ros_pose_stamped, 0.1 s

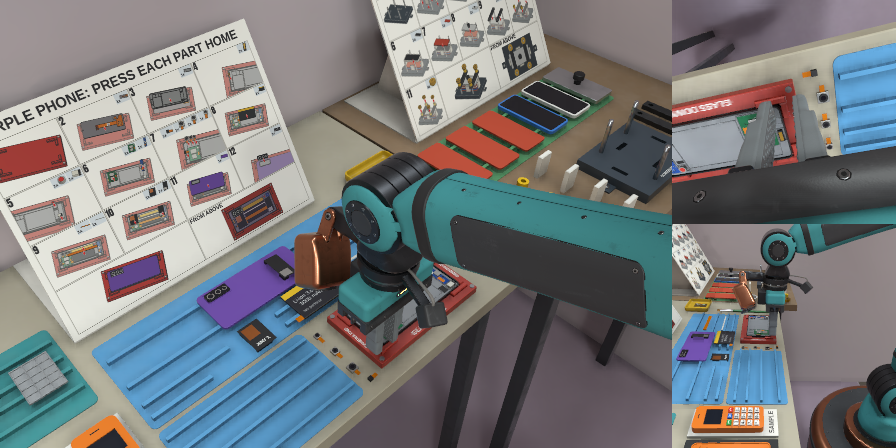R 437 -153 35, 0 -1 -100, 36 93 -1, 17. Camera 264 336 702, 32 -66 -68, -90 -44 0
pose: {position: {x: 0.4374, y: -0.1530, z: 0.0351}, orientation: {x: 0.183, y: 0.983, z: -0.004, w: 0.003}}
gripper: {position: 0.0171}

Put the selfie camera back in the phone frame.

pose: {position: {x: 0.4321, y: -0.1205, z: 0.0292}, orientation: {x: 0.184, y: 0.983, z: -0.001, w: 0.003}}
gripper: {position: 0.0143}
